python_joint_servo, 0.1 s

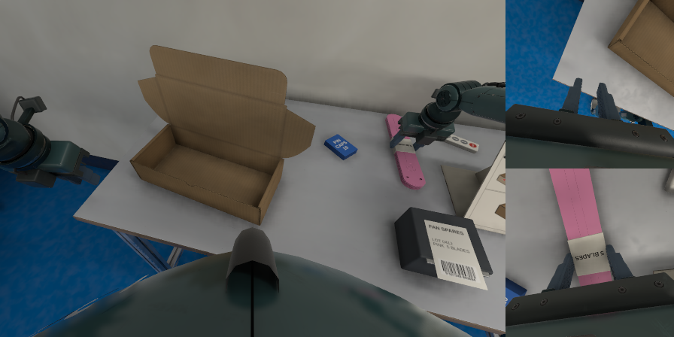R joints 86 49 -114 56 99 -52 19, 602 -454 18, 27 -4 -96, -20 -98 -2, 52. L joints 111 84 -118 127 76 -70 44, 394 344 126, 30 -2 -95, -4 -100 1, 26. Torso joints 377. Base. Head 0 50. Camera 106 0 500, 64 0 -77, 0 -100 0
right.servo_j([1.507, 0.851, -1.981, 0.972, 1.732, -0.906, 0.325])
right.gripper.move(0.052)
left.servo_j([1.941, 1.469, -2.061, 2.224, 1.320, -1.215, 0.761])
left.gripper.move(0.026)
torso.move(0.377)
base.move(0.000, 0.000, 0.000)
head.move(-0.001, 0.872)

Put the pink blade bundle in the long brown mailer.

right.servo_j([1.560, 0.885, -1.979, 1.033, 1.709, -0.946, 0.344])
right.gripper.move(0.043)
left.servo_j([1.941, 1.472, -2.061, 2.226, 1.319, -1.216, 0.760])
